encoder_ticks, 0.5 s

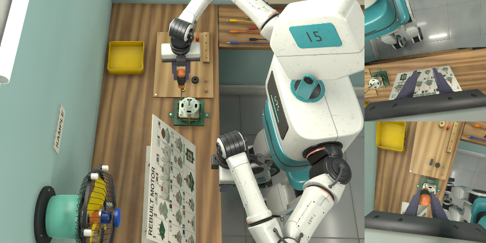R joints 108 57 -93 112 -76 97 152, 409 -258 227, 0 0 -100, -99 10 0, 31. L joints 109 47 -79 121 -66 104 -111, 339 177 283, 0 0 -100, 16 99 0, 51. Torso joints 371. Base. Camera 526 628 1578, -6 -46 -89, -99 14 -1
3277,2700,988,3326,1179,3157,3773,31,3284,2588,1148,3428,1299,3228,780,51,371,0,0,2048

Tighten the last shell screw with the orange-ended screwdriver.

3231,2693,1043,3316,1162,3179,3053,22,3283,2589,1147,3429,1298,3227,780,51,372,0,0,2048
